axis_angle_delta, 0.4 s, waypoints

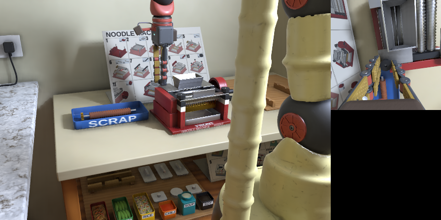R 600 114 133, 0 0 -100, -100 3 0, 26. Camera -359 430 432, 87 -30 -38, -32 -95 0

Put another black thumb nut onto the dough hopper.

position: 0.0 -0.4 -0.1; rotation: -0.03 0.00 -1.00 55.4; gripper: 4.1
